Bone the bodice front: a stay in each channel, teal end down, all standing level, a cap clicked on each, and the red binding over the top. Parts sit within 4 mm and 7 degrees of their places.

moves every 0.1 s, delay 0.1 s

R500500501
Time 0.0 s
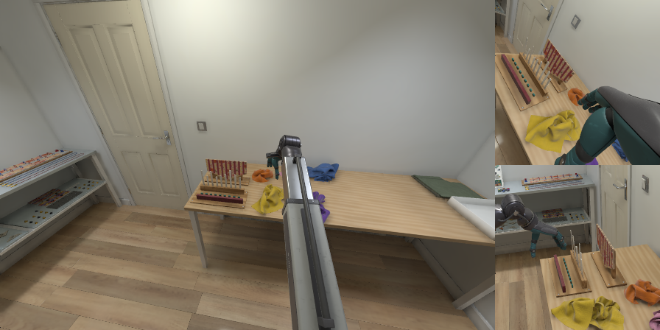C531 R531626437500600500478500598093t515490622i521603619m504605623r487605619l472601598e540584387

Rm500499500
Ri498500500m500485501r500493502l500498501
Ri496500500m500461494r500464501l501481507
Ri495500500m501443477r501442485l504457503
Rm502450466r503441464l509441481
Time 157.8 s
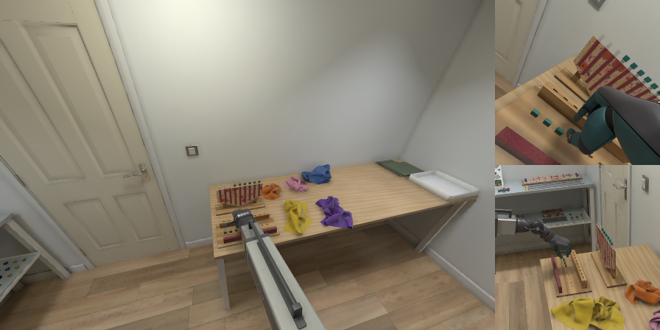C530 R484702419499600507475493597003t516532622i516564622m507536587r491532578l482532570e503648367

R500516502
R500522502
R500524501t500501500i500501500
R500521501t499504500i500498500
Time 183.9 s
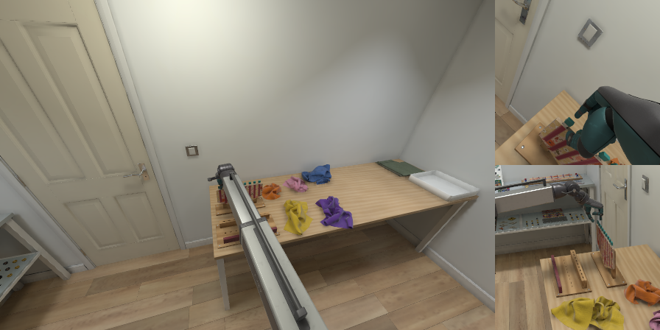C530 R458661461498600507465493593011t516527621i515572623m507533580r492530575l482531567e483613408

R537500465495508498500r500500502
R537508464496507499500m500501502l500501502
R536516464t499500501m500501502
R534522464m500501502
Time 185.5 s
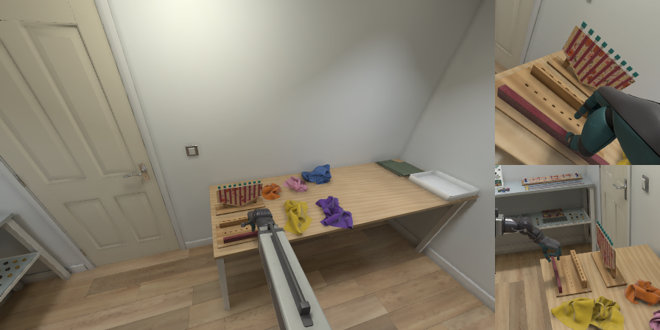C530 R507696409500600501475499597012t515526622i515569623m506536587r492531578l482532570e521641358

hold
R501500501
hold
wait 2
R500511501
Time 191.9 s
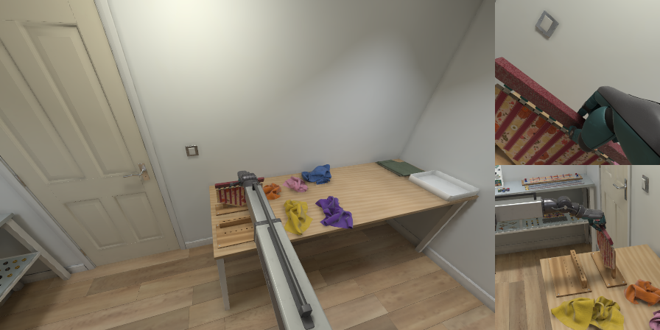C530 R489663469493593535482464592000t516537621i516562622m507532570r492529564l483531557e507625402

R500501506
R499501506499500500500
R499502505495500499500
R500502503491501498500
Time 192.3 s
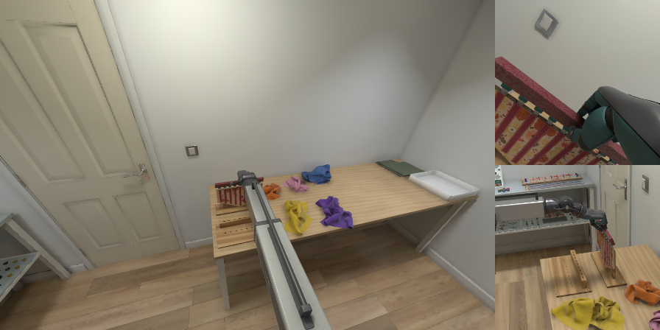C530 R489663471493595532481468593000t516537622i516562622m507532570r492529564l483531557e507624406

R500503503487501497500
R500504504484500496500
R500503505482499496500
R500502504484500496500
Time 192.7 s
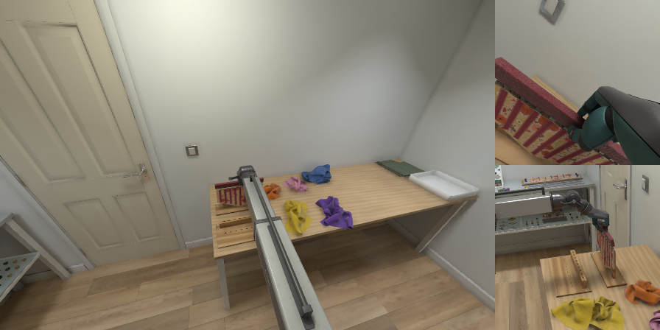C530 R489665472499600509480491598000t516537622i516562622m507532570r492529564l483531557e504618416

R500501503491500497500
hold
hold
hold
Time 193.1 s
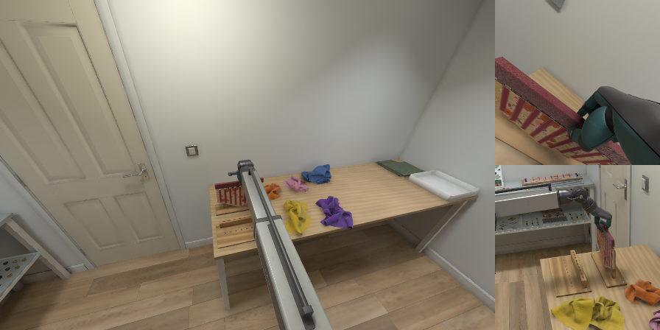C530 R488665472501600502480499598000t516537622i516562622m507532570r492529564l483531557e503616420

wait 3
R500500501498500500500
R498501503494499498500
R497503504491499497500
R498504503493499498500
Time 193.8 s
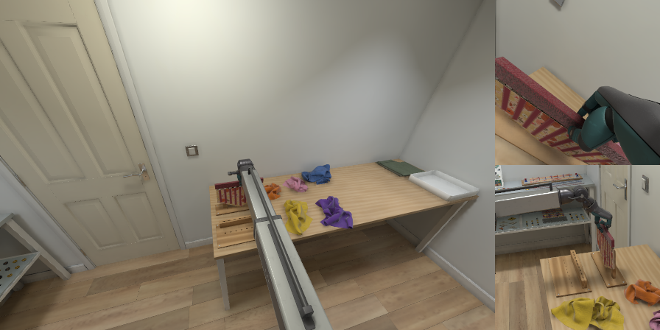C530 R488666472503600496480505598000t516537622i516562622m507532570r492529564l483531557e501615425

R500505501496500499500
R501505501496500499500
R500504501492500498500
R501502501491500498500
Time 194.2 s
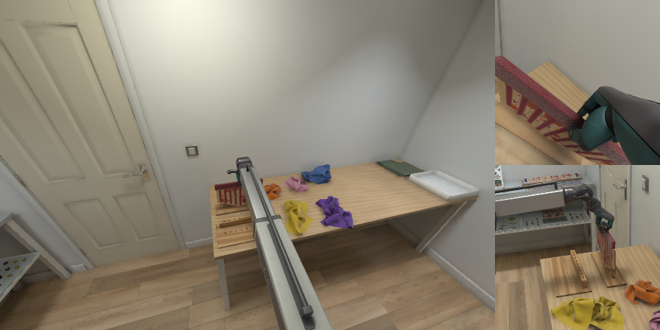C530 R488668472506599487479514597000t516537622i516561622m507532570r492529564l483531557e500615429

R504501501497500499500
R506501501503500501500
R505501501505500502500
R502502500505500502500
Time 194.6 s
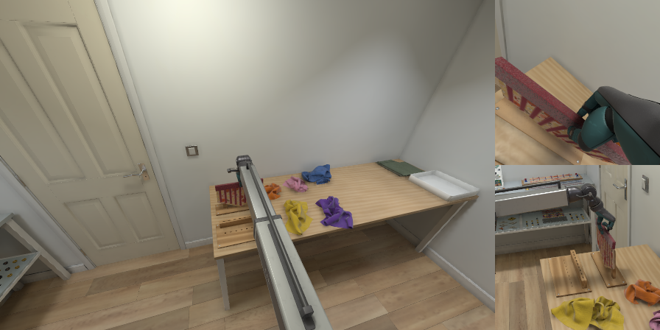C530 R489669473506599485479516596000t516536622i517561622m507532570r492529564l483531557e502615429

R501503498507500503500
R501503497511500504500
R501502497509501503500
hold
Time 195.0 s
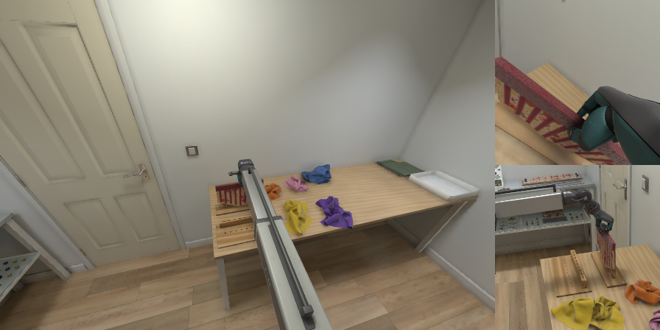C530 R489670472501600497479503598000t516537622i517561622m507532570r492529564l483531557e504619422

hold
hold
hold
Rt501513495i501488497
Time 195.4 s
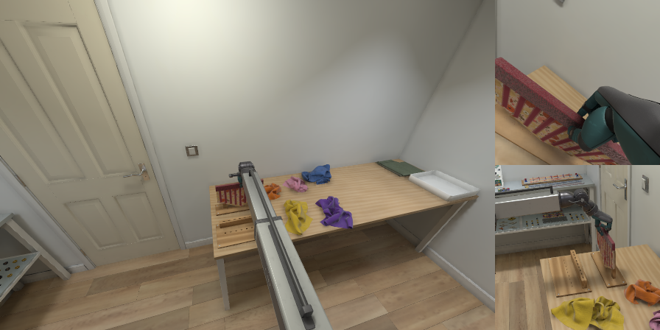C530 R489670472501600499480502598000t516537622i517562622m507532570r492529564l483531557e504619422

Rt500504498i500496499r500500499
Rt500499500i501500500r501500500
Ri501500500r499500500
Rt500499500i500501500r499500500
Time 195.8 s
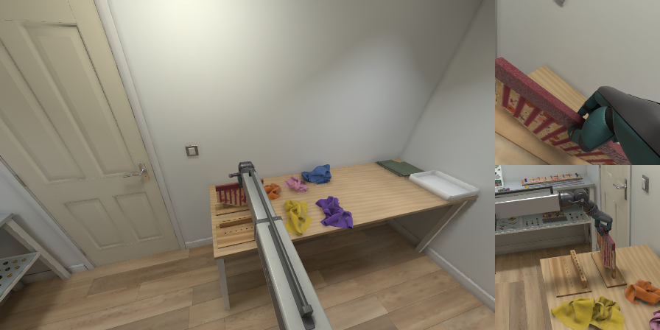C530 R489670472501600498480502598000t516535622i517564622m507532570r492529565l483531557e504619422

hold
Rt501497500i500503500
Rt500491500i499509500m500500504r500500503l500500503
Rt500489500i499510500m500501507r500501506l500500505
Rm500502512l500501510
Rt499496500m500502509l500500505
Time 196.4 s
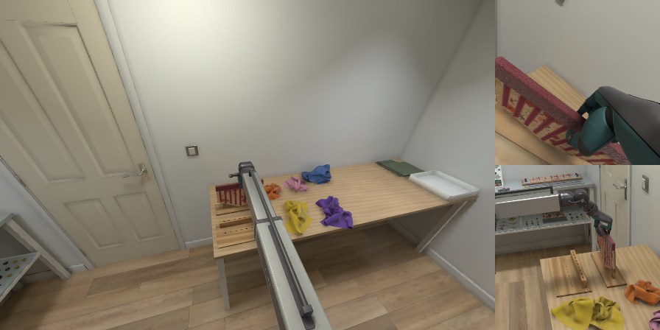C530 R489670472501600498480502598012t516526622i516573622m507533575r492529569l483531561e504619422

Ri499500500m500502506r499501503l500500506
Ri499498500m500501503r499501503l500500505
Rm500501503r499501503
R501498501m500501503r500501503
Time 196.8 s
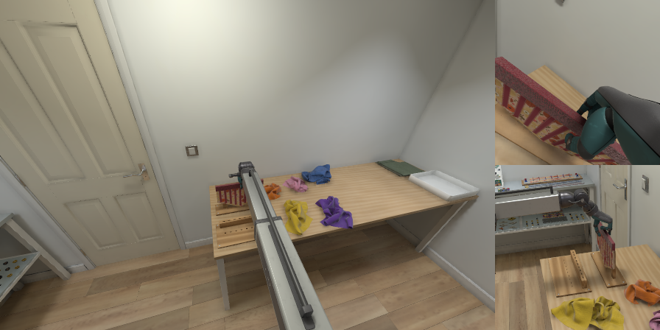C530 R489670472501600498480502598016t515523622i515573622m507535583r491531574l482531568e504619422

R501489501l501501502
R501477499m499501502r500500502
R502466494
R504460486l500501501
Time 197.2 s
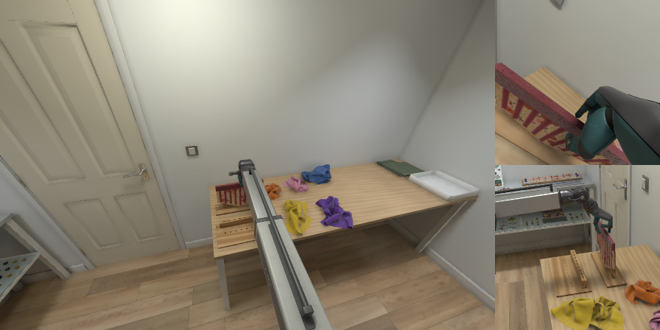C530 R489663471501600498480502598016t515523622i515573622m506536586r492531578l482532570e504611421

R507463475
R509468467
R510472463
R509477465
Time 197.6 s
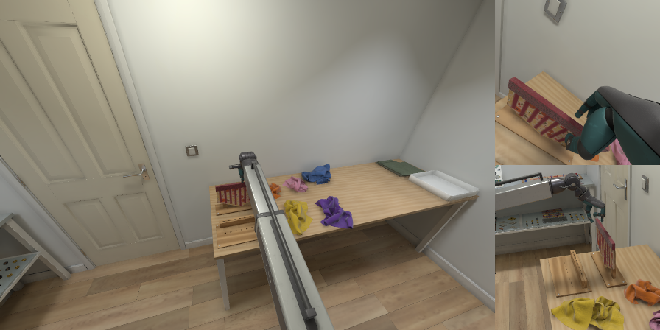C530 R492649462501600499480501598016t515523622i515573622m506536587r491531578l482532570e506601411

R507484472
R506489481
R503494491
hold
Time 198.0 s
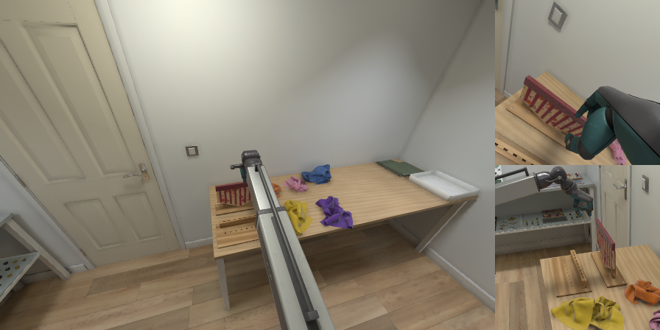C530 R495641449501600499480501598016t515523622i515573622m506536587r491531578l482532570e509595399

hold
hold
hold
hold
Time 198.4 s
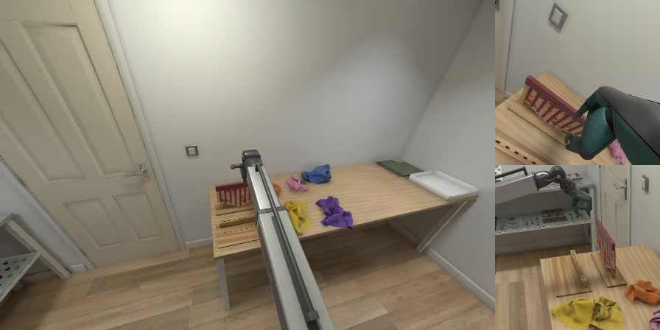C530 R495640448501600498480502598016t515523622i515573622m506536587r491531578l482532570e509594399

hold
hold
hold
hold
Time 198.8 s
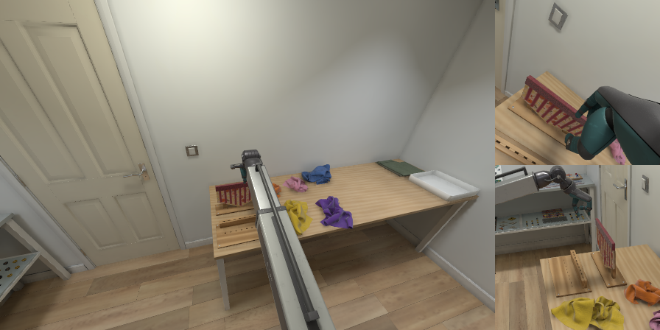C530 R495640448501600498480502598016t515523622i515573622m506536587r491531578l482532570e509594399

hold
hold
hold
hold
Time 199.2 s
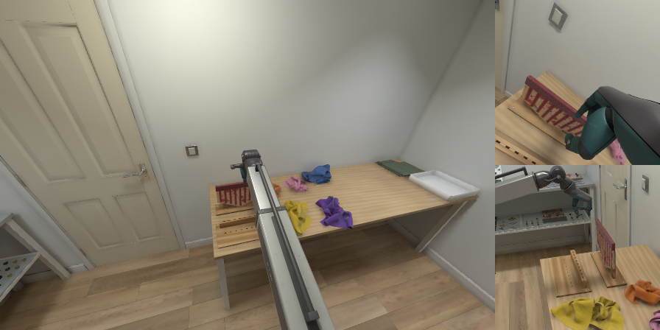C530 R495640448501600498480502598016t515523622i515573622m506536587r491531578l482532570e509594399

done
